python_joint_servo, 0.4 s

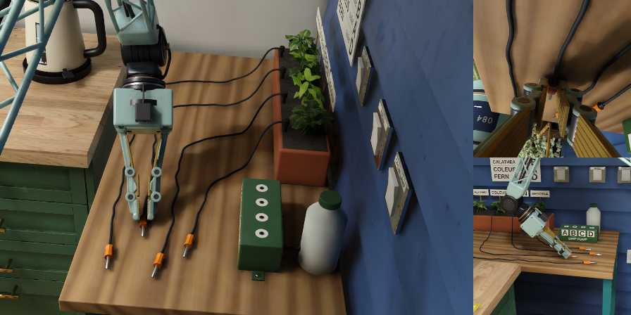R joints 11 52 98 -14 72 -10, 594 -191 29, -69 -9 -72, 13 -99 0, 14. Torso joints 153. Camera -330 -349 843, 81 -2 -59, 3 -100 7
arm.servo_j([0.198, 0.915, 1.715, -0.238, 1.257, -0.172])
arm.gripper.move(0.014)
torso.move(0.153)

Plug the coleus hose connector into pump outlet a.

arm.servo_j([0.203, 0.888, 1.738, -0.235, 1.227, -0.165])
arm.gripper.move(0.000)
